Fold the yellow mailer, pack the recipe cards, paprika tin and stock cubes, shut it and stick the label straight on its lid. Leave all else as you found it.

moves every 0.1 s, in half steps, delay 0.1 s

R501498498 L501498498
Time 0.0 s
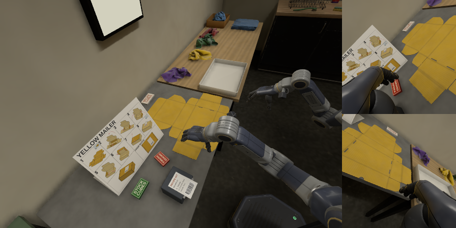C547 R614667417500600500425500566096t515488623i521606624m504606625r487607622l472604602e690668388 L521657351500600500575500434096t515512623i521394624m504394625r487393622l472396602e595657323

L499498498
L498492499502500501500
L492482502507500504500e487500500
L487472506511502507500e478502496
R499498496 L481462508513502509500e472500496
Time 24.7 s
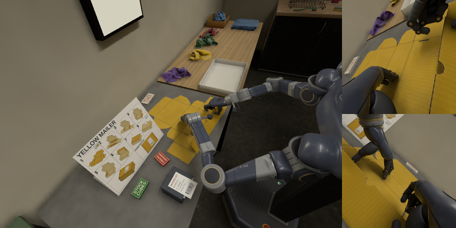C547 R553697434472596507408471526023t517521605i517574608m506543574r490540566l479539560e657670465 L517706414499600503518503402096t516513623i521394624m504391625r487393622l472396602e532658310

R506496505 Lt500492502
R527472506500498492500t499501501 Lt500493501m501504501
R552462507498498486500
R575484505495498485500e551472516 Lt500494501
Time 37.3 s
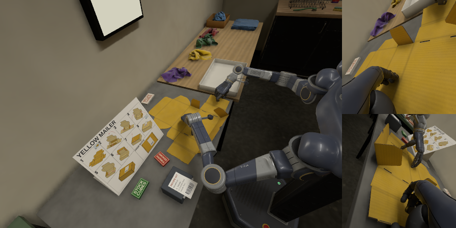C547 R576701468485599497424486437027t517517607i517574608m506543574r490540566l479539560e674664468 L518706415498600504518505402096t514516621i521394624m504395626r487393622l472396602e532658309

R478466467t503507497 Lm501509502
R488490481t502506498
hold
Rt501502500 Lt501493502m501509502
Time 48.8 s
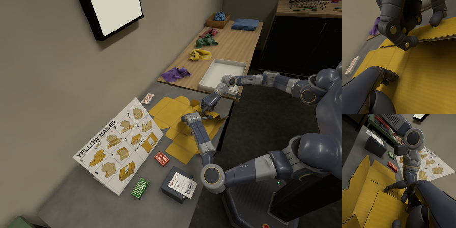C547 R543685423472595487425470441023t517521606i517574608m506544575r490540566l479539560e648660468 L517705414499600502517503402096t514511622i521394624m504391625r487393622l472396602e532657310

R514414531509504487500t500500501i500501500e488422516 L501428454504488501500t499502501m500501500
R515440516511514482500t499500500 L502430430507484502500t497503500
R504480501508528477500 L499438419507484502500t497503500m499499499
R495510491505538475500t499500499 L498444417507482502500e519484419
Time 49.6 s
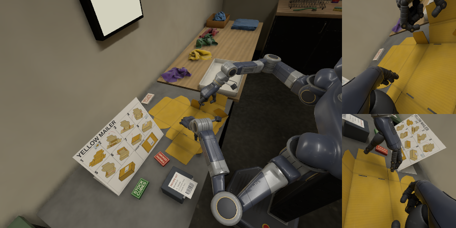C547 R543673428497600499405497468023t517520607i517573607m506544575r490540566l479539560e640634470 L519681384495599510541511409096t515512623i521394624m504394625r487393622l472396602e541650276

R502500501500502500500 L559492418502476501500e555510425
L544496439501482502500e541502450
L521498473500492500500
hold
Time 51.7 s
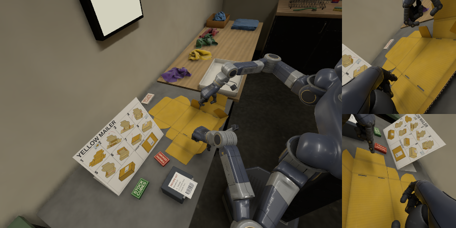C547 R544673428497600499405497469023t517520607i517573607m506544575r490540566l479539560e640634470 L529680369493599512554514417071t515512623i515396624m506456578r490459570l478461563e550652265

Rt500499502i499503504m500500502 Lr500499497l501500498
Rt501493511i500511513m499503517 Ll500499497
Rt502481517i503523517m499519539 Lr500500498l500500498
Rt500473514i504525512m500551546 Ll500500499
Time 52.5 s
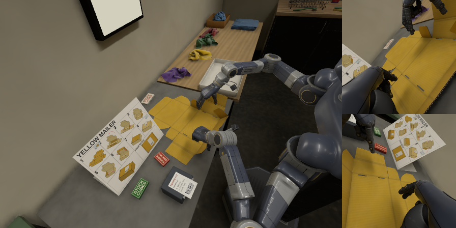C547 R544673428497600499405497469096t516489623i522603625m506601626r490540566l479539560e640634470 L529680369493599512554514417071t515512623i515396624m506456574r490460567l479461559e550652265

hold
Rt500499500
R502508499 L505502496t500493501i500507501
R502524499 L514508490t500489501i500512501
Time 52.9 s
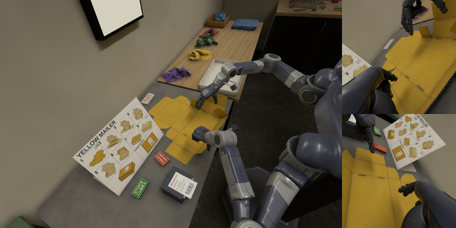C547 R544673428497600499405497469096t515487623i524606624m506606625r490540566l479539560e640634470 L529680369493599512554514417070t515512623i515397624m506456574r490460566l479461559e550652265

R502538499 L521512485t500487501i500511500
R502544499e504520501 L522514483t500489497i500506498
R501544498 L523514485t500489491i500508488
R501544498 L523514485t501487483i501512482
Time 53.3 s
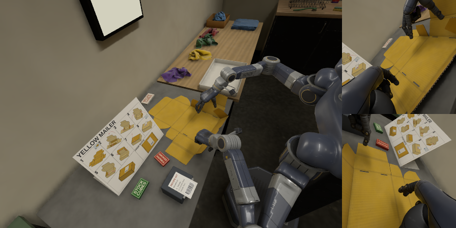C547 R544682428497600499405497469096t515487623i524606624m506606625r490540566l479539560e640638470 L533683366492599512554514417047t515496623i515410625m506456574r490460566l479461559e553654262

R502542499 L519514486t501490485i501511484
R502540499 L516516489t500492493i500505496
R502538499 L510518493t499494499i500504500m500500499r500500499l500500499
R502536499e502516499 L505520496t500499499i500503499m501500500l500499500
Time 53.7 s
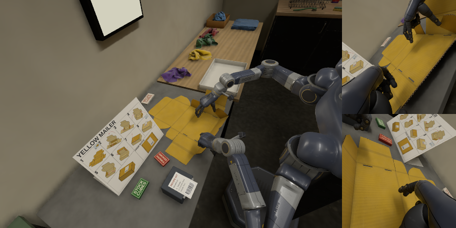C547 R544691428497600499405497469096t515487623i524606624m506606625r490540566l479539560e641643469 L536687364492599512554514417028t516483608i516423610m506456574r490460566l479461559e558657259

R502534499e500510500 L500522500t500498498i500501498
R502532501 L499522502i500501499l500500501e499508504
R502530499 L499520502t500498499i500504499
R502532499 L499522502t501492498i502510497m499500497r500500498l500500498
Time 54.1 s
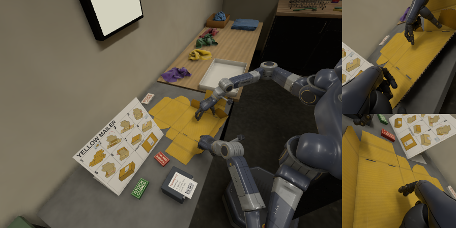C547 R544699428497600499405497469096t515487623i524606624m506606625r490540566l479539560e641646469 L536692364493599512554514417024t516480607i516426608m507456574r490460566l479461560e560660259

R502530499 L499522502t501500500i500500499m499500500r500500501l501500500
R502526499 L497516503i499496501r500500501
R504522499 L495514504l500500501
R502520499 L495512506
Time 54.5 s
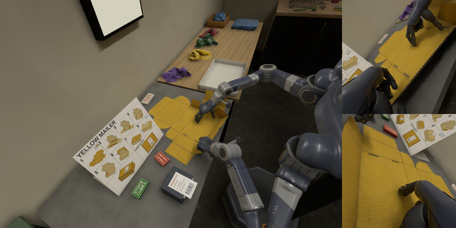C547 R544705428497600499405497469096t515487623i524606624m506606625r490540566l479539560e641651468 L535696365493599512554514417023t517479606i516427608m506457574r490460566l479461560e561663259

R502520501t500501500 L495512506
R504526501 L495512506
R504530501 L493510506
R505532503t500504501m500502501 L493508506
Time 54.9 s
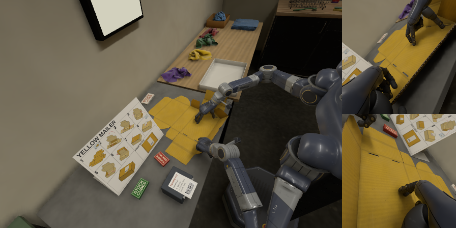C547 R543706427496600499405496469096t515485622i524606624m506605624r490540566l479539560e641651468 L534699365492599512554514417024t517480606i516426608m506456574r490460566l478461560e560664260

R505532503t501505502 L488508510
Rt501506502 L478508517500506500500
Rt501507502m500503501 L469500530498518499500
Rm500504502 L462482547495536497500
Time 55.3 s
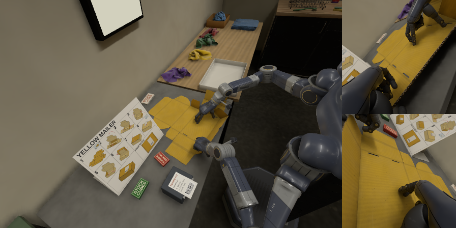C547 R543706427496600500405496469096t515484622i524606624m506604625r490540566l479539560e641652468 L530700368493599512551514415024t517480606i516426608m506456574r490460566l478461560e558665262

Rt501508503 L466468560493548498500
Rm500505502 L483466568494554500500
Rt501509503m500505501 L506474569496556499500t499499500
Rt501509503 L525482563495556497500e454482570
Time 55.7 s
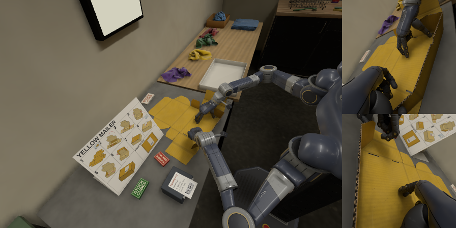C547 R543706427495600499405495469096t515485622i524606624m507605626r490540566l479539560e641652468 L526694383498600508512508401024t516481607i516426608m506456574r490460566l478461560e541653277

Rt501510503m500506500 L541490554496556499500e464490567
L557500543494556502500t501498499e472496561
Rt501510503 L566510532494556500500e480504552
Rt501510503m499506500 L568520519494554500500e486510550
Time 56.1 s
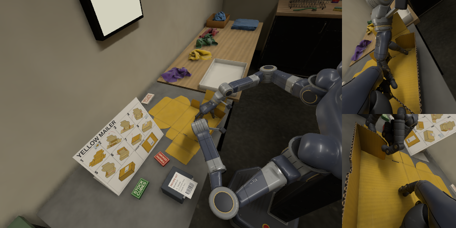C547 R544706428495600499405495469096t515486622i524606624m507605626r490540566l479539560e641652468 L536693391500600504474504403024t516480607i516426608m506456574r490460566l478461560e536652287

Rt501511503m499506500 L565528508494550502500e492514536
Rm499507500 L556532498496542501500e497514524
L541528496498530501500
Rt501511503 L518516497498514501500t501499500
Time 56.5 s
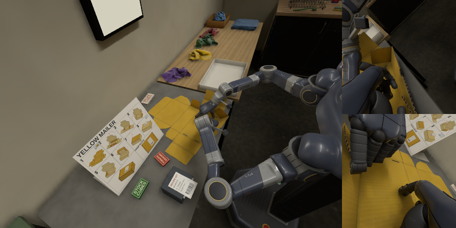C547 R544706428496600499405496469096t515487623i524606624m507606625r490540566l479539560e641652468 L549699392500600500443500418023t516479606i516426608m506456574r490460566l478461560e534654296

L504506499
Rt501511503
L498500501t501500500
Rt501510503
hold
Rt501509502 L494502502
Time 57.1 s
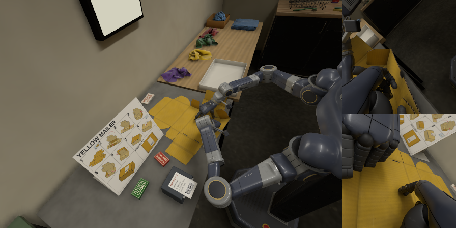C547 R544706428496600500405496469096t515487623i524606624m506608625r490540566l479539560e641651468 L551700392500600500440500420022t517479606i516426608m506456574r490460566l478461560e533655297

hold
Rt501510502m499504499 L496502501t501501501
Rt501510503m499503500
Rt501509502 Lt500501501
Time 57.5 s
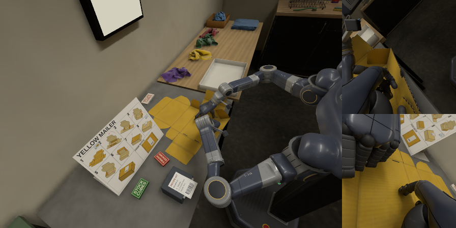C547 R544706428496600500405496469096t515486622i524606624m506608625r490540566l479539560e641651468 L550700392500600500440500420022t517479606i516426608m506456574r490460566l478461560e533655297

Rt501508502m499502500
L498500501
Rt501507502m499501501 L489476491502488499500t500501500
L474440476503472497500
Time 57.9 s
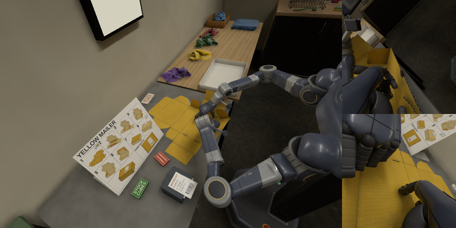C547 R544706427497600500405497469096t515486622i524606624m506608624r490540566l479539560e641651468 L550699392500600500441500419023t517479607i516426608m506456574r490460566l478461560e533655297

L446434481505472496500
Rt500507501m499500501 L419450495507486496500e498480488
Rm500500501 L404462506507494496500t499500500e493484511
L401468511507498496500e492492521
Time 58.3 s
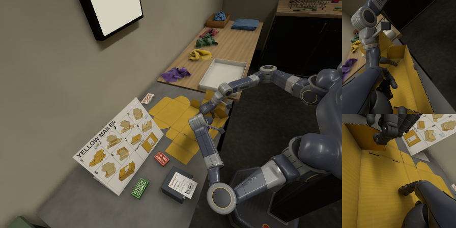C547 R544706427496600500405496469096t515485622i524606624m506608625r490540566l479539560e641652468 L537687389502600505454505411024t517480606i516426608m506456574r490460566l478461560e534651291

L401488511508496498500e493500525
Rm500499502 L400514509507494502500e495506525
Rm500498502 L401530505507492504500e495508525
L403538504507492504500
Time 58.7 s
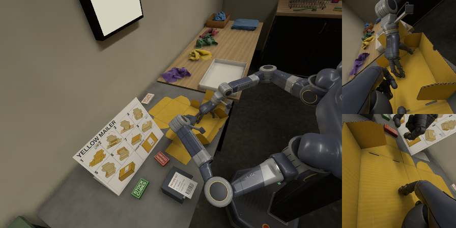C547 R544706428496600500405496469096t515485621i524606624m506608625r490540566l479539560e641651468 L515686392503599510457511410024t516480606i516426608m506456574r490460566l478461560e533651296

L404544506506492505500
Rm499497501 L407546509506492505500
Rt500508502 L413554518504494505500
L422566526
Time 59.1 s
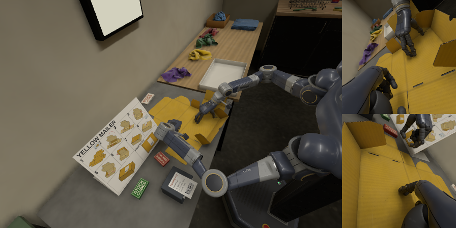C547 R544706428496600500405496469096t515485621i524606624m506608625r490540566l479539560e641651468 L494695393500599515462514408024t516480606i516426608m506456574r490460566l478461560e532654305

Rt500508502m500497502 L445566525
Rm500497502 L468556518
Rm500496502 L487538512
L498522509
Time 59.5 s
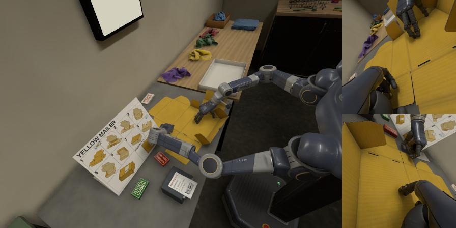C547 R543706428496600499405496469096t515484621i524606624m506608625r490540566l479539560e641651468 L484709398499599515463514408024t516480606i516426608m506456574r490460566l478461560e532656323

Rt499508502 L505510509
L508502512
L507496510e496494499
Rm500495502 L505490511t501499500
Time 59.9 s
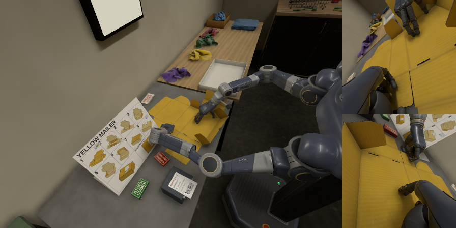C547 R543706427496600500405496469096t515484621i524606624m506607625r490540566l479539560e641651468 L485709399498599515463513408024t516481607i516426608m506456574r490460566l478461560e532656323

L507476510
L510462514
L517450522t502497499
Rm500495503 L525442534t502496498
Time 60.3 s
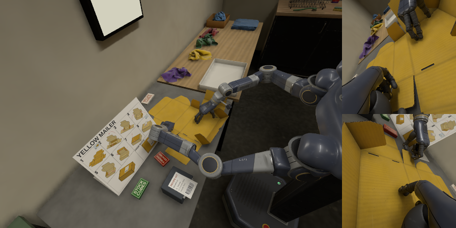C547 R543706427496600500405496469096t515484621i524606624m506607625r490540566l479539560e641651468 L485704400498599515463513408026t515482608i516426608m506456574r490460566l478461560e531654321

L536448550
L546462561t502495498e498484513
L552484568t502495499e499492519
L550506570t503497500e505504524
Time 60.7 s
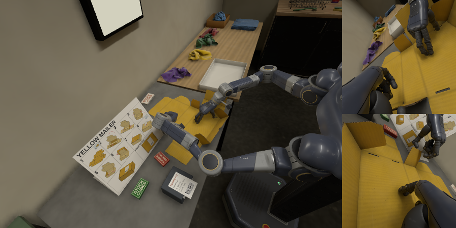C547 R543706427495600500405495469096t514485621i524606624m506607626r490540566l479539560e641652468 L493692409498599515463513408023t516479605i516426608m506456574r490460566l478461560e530649322

L544526562501492498500e505516515
Rm501494501 L532540551501480498500
Rm500494501 L520546538500466500500t500503501
Rm500494501 L511548530501456502500
